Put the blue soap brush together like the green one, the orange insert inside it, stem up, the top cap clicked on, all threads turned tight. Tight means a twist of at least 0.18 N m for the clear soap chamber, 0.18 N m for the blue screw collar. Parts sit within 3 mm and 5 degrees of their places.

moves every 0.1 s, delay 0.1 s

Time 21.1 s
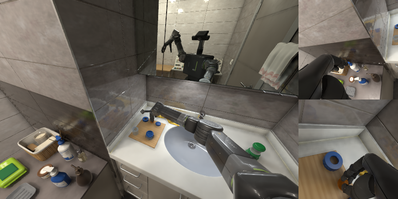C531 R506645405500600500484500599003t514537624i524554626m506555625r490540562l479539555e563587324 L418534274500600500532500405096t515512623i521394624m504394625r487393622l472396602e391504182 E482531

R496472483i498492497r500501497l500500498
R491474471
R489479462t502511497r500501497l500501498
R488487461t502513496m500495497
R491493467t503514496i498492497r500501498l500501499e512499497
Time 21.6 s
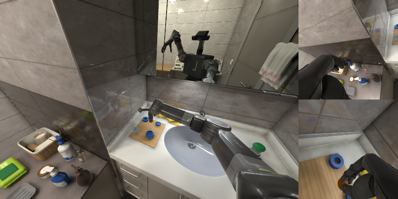C531 R502634394500600501484499599003t514536624i524553626m506555625r490541558l479540553e570585323 L418534274501600500532500405096t515512623i521394624m504394625r487393622l472396602e391504182 E482531

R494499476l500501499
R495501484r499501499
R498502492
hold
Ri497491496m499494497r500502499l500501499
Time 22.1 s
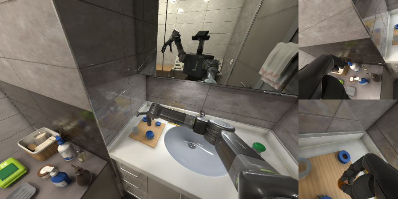C531 R500634385500600500484500599002t515537625i525553626m507556625r490542556l478541551e573585322 L418534274501600500532500405096t515512623i521394624m504394625r487393622l472396602e391504182 E482531

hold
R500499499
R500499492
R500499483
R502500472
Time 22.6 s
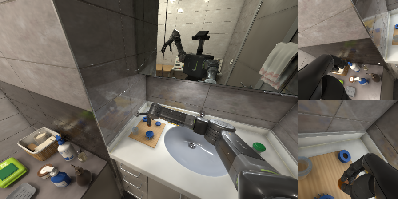C531 R500634383500600500484500599002t515537624i524553626m506555625r490543556l478542550e574585322 L418534274500600500532500405096t515512623i521394624m504394625r487393622l472396602e391504182 E482531

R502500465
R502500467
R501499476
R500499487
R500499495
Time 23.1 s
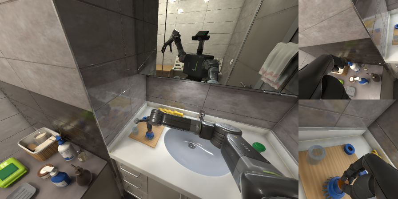C531 R500634370500600500484500599002t515537624i524553626m506555625r490543556l478542550e579587319 L418534274500600500532500405096t515512623i521394624m504394625r487393622l472396602e391504182 E482531

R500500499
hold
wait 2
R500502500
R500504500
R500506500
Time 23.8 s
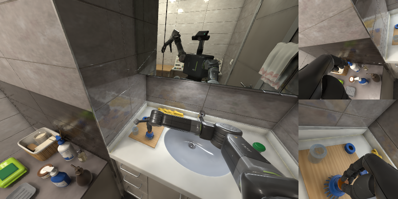C531 R500634370500600500484500599002t515537624i524553626m506555625r490543556l478542550e580588319 L418534274500600500532500405096t515512623i521394624m504394625r487393622l472396602e391504182 E482531

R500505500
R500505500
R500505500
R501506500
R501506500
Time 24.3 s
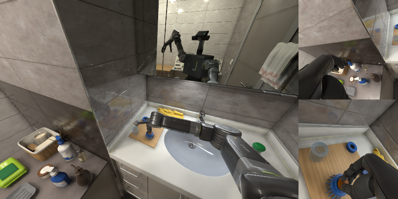C531 R500637369500600500484500599002t515537624i524553626m506555625r490543556l478542550e579589319 L418534274500600500532500405096t515512623i521394624m504394625r487393622l472396602e391504182 E482531

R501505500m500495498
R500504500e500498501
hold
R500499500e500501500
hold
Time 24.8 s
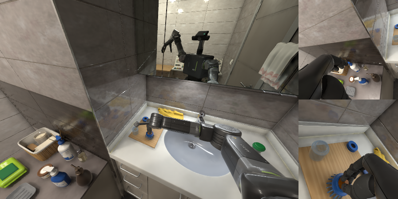C531 R500638370500600500484500599002t515537624i524552626m506556625r490543556l478542550e579589319 L418534274500600500532500405096t515512623i521394624m504394625r487393622l472396602e391504182 E482531

hold
hold
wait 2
R500500500500499500500t502508498i499494498m500497499
R500499500500498500500t500501500i500499500m500499500
Rt500499500i500501500m500501500
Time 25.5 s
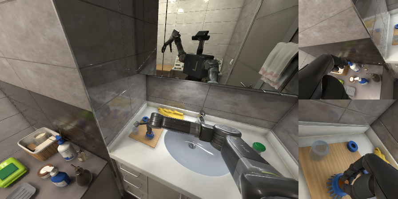C531 R500638369500600500483500599002t515537625i524553626m506556625r490543556l478542550e579590318 L418533274500600500532500405096t515512623i521394624m504394625r487393622l472396602e391504182 E482531

R501498500t500499500i499502500m500502500
R501497501t500498500i500502500m500502500
R500494501t500497500i500502500m500503500
R500489500t500493500i500510500m500508500r500498502l500499502
R498485500t500489500i499513500m500512500r500499504l500499503
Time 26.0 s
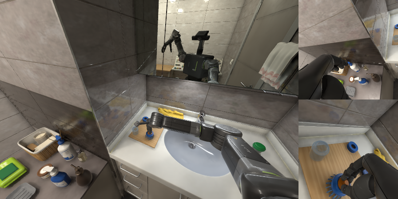C531 R500637370500600500482500598008t515534625i524555626m506558626r490543556l478542550e580589318 L418533274500600500532500405096t515512623i521394624m504394625r487393622l472396602e391504182 E482531

R489483503500498500500t500485500i499516500m500516500r500498507l501498506
R476484507500495500500t500483500i499516500m500517500l501499503
R461489511500493500500t501486500i500515500m500514500r500500504
R452494514500493500500i500510499r500500502l501499503
R451499514500493500500t500496499r500500502
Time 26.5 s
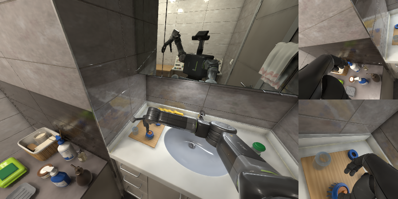C531 R493631372500600500477500597051t515514625i523578626m506581626r490541563l478540555e573587322 L418533274500600500532500405096t515512623i521394624m504394625r487393622l472396602e391504182 E482531

R458502512500494500500r500500502
R470504508500495500500i500501500r500500502l500500502
R481505505501497500500r500499501e482498502
R491504502501498501500
hold
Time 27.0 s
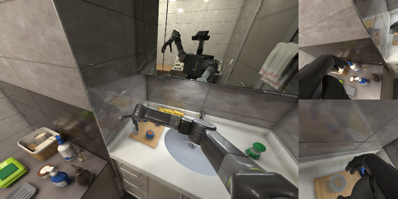C531 R475632377501600499468501595059t515510624i524583625m506584625r490541566l479539559e557587325 L418534274501600500532500405096t515512623i521394624m504394625r487393622l472396602e392504182 E482531

R501500500
hold
hold
hold
R501505500
R501511500
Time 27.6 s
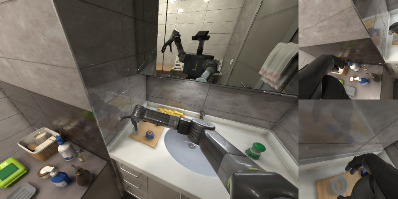C531 R474633377500600500468500595059t515510624i524583625m506584625r490540566l479539560e556587325 L418534274501600500532500405096t515512623i521394624m504394625r487393622l472396602e392504182 E482531

R501517500
R501518500
R501517500
R501515500
R501510500
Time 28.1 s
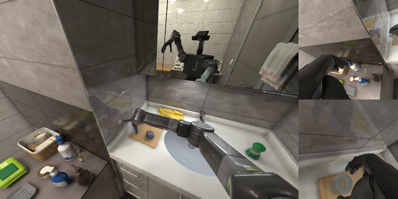C531 R474640377500600500468500595059t515510624i524583625m506584625r490540566l479539560e556590324 L418534274501600500532500405096t515512623i521394624m504394625r487393622l472396602e392504182 E482531

R501506500
hold
hold
hold
Rt500504500i500497500m500497500
Rt500506500i500495500m500495500
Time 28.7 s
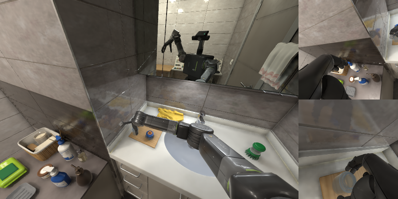C531 R474643377500600500468500595059t515510624i524583625m506584625r490540566l479539560e556592323 L418534274501600500532500405096t515512623i521394624m504394625r487393622l472396602e392504182 E482531

Ri500495500m500495500
Rt500505500i500495500m500495500
Rt500504500i500495500m500495500
Ri500495500m500495500
Rt500499500i500499500m500495500
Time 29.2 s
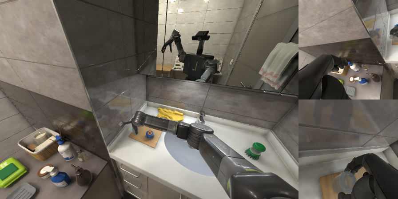C531 R474643377500600500468500595044t515517624i524576625m506576626r490540566l479539560e556592323 L418534274501600500532500405096t515512623i521394624m504394625r487393622l472396602e392504182 E482531

Rt500501500m500499500
Rt501512498i500495499m500495498r500500499l500500499
Rt502525495i499489498m500491497r500500497l500500497
Rt502531492i499485497m500486495l501500497
R501493500500498500500t502529492r500500497
R501487500500496500500t502529492i498484497m500484495r500500497l501501497
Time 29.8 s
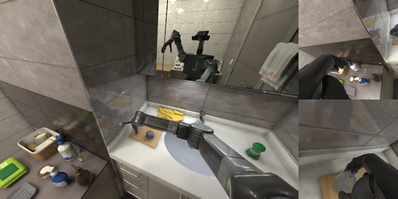C531 R474643377500600500468500595040t515520624i524574625m506574625r490540563l479539557e556592323 L418534274501600500532500405096t515512623i521394624m504394625r487393622l472396602e392504182 E482531

R505480499500488500500t503529492
R510478497500478500500r500500497
R518477496500469500500r500501497l500500498
R524479494500463500500e538482500
R528481493500460500500t503530491m499485495r500501498l500500498
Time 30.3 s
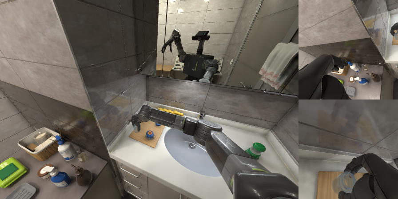C531 R478634376501600500440500580040t515519624i524574625m506573625r490540559l479540553e563588324 L418534274501600500532500405096t515512623i521394624m504394625r487393622l472396602e392504182 E482531

R529484492499460500500
R529487492499460500500r499501498l500501499
R530490492499459501500
R529493492499459501500
R527497492499460501500r500502499l500501499
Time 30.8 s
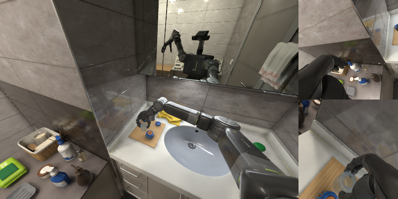C531 R491628372501600500404500527039t515520624i524574625m505573625r490542556l478541552e577582322 L418534274501600500532500405096t515512623i521394624m504394625r487393622l472396602e391504182 E482531

R522500493499463500500
R518503494500469500500
R511504496500476500500
R506505498499484500500
R502503499499491500500
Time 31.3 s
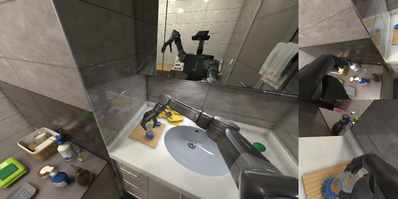C531 R500628369500600501403500476039t515520624i524574625m505574625r490543556l478542551e576582322 L418534274500600500532500405096t515512623i521394624m504394625r487393622l472396602e391504182 E482531

hold
hold
hold
R501501500
R501503501
R500505502
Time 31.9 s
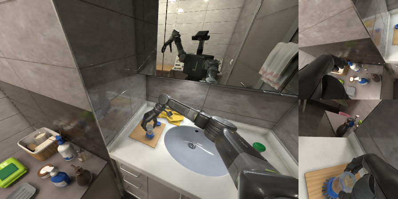C531 R500629369500600500404500471039t515520624i524574625m505574625r490543556l478542551e574583323 L418534274500600500532500405096t515512623i521394624m504394625r487393622l472396602e391504182 E482531

R500505502
R500505501
R500505500
R500506500
R500506500
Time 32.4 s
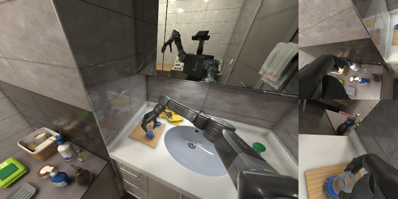C531 R500632370500600500404500471039t515520624i524574625m505574625r490543556l478542551e573584323 L418534274500600500532500405096t515512623i521394624m504394625r487393622l472396602e391504182 E482531

R501505500
R500505499
R500504499
hold
R500499500i498484496m501486496
hold
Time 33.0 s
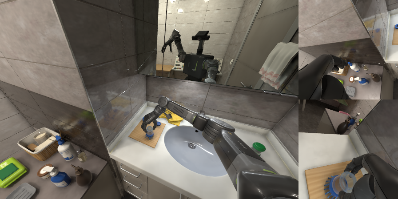C531 R500634370500600500404500472039t515519624i524574625m505573625r490543556l478542551e572585323 L418534274500600500532500405096t515512623i521394624m504394625r487393622l472396602e391504182 E482531

hold
hold
R501499499
hold
R501500499500501500500
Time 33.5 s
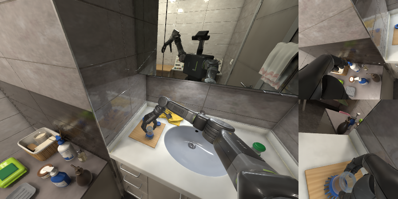C531 R500634370500600500404500471039t515519624i524574625m506574625r490543556l478542551e572585323 L418534274500600500532500405096t515512623i521394624m504394625r487393622l472396602e391504182 E482531

R501503500500504500500
R501505500500508500500
R501505500500516499500
R501505500500525499500
R501505500500537499500
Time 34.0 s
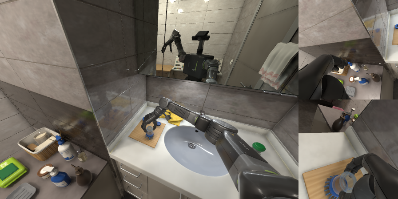C531 R500634370500600500401500485039t514519624i524574625m507574625r490543556l478542551e575585322 L418534274500600500532500405096t515512623i521394624m504394625r487393622l472396602e391504182 E482531

R501505500500545500500
R502505500500549500500t505530492
R502505500500549500500
R501505500500549500500
R501505500500550500500
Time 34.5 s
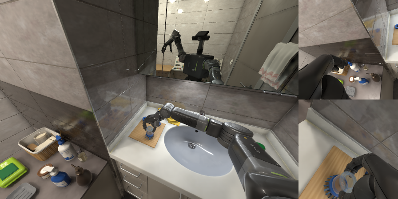C531 R500634371500600500416500554039t515519624i524574625m507574625r490543556l478542551e586585317 L418534274500600500532500405096t515512623i521394624m504394625r487393622l472396602e391504182 E482531

R501505500499552500500
R501505501499554500500
R501505501500555500500
R501504501500556499500
R501504500500551499500
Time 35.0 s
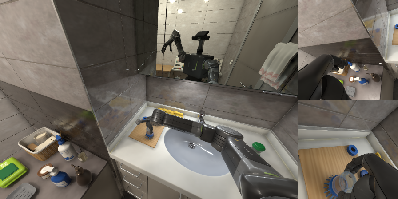C531 R500634371499600500485500599039t515519624i524573625m507573625r490543556l478542551e580591318 L418534274500600500532500405096t515512623i521394624m504394625r487393622l472396602e391504182 E482531

R501504501500542499500
R501504500500528499500
R501504501499514499500
hold
hold
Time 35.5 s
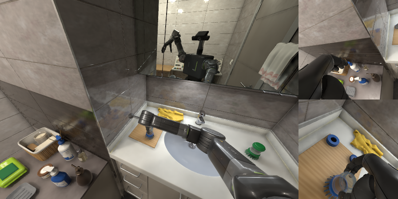C531 R501634371500600500534500594040t515519624i524573625m507573625r490543556l478542551e566596320 L418534274500600500532500405096t515512623i521394624m504394625r487393622l472396602e392504182 E482531

hold
R502503500t504523494i498488497m499490497
R502502500500498500500t501508499i499496499m500496499
R501501501t500499500i500501500m500501500
R501500501t499499500i500501500
R500500500500497500500t499499500i500502500m500502500
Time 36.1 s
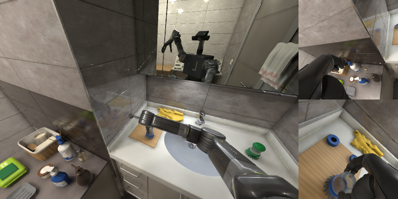C531 R501634370500600500533500594042t516517624i524574625m506574625r490543556l478542551e567596320 L418534274501600500532500405096t515512623i521394624m504394625r487393622l472396602e392504182 E482531

R500500499500494500500t499499500i500502500m500503500
R500500499500486500500t499495500i500505500m500506500r500499501l500499501
R500500500500477500500t500493500i500508500m500509500r500499502
R501500501500464500500t500495500i500506500m500506500r500498506l501498505e531489496
R500500500500454500500r500499504l501499504
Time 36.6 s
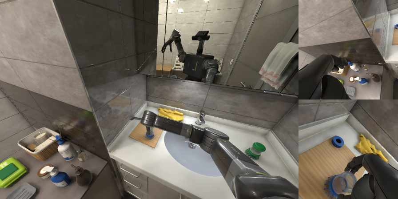C531 R500635370500600500517500599053t515512624i524580625m506581625r490542557l478541551e571595319 L418534274501600500532500405096t515512623i521394624m504394625r487393622l472396602e392504182 E482531

R501499500500448500500r500499507l501498504
R500499499500447501500r500499505l501499503
R500498500500447501500t500501500r500499503
R500498500500448501500r500500502l500500502e515480501
R500498501500449501500r500500501
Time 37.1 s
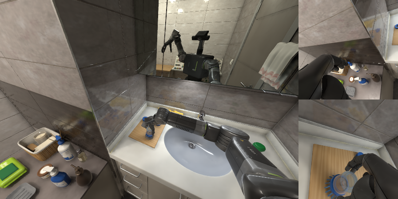C531 R500635370501600500441501581059t515510624i524583625m506583625r490540565l479539557e585589316 L418533274500600500532500405096t515512623i521394624m504394625r487393622l472396602e391504182 E482531

R500499501500451501500l500500501
R500499501499451501500l500500501
R500499500499451501500
R499498500500453501500
R499498500500462501500
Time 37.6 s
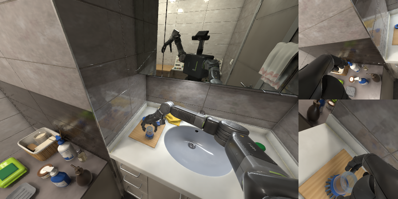C531 R500635370501600500401501513058t515510624i524583625m506583625r490540566l478538559e582585319 L418533274500600500532500405096t515512623i521394624m504394625r487393622l472396602e391504182 E482531

R499498500500474501500
R500500499500487500500
hold
hold
R501499500
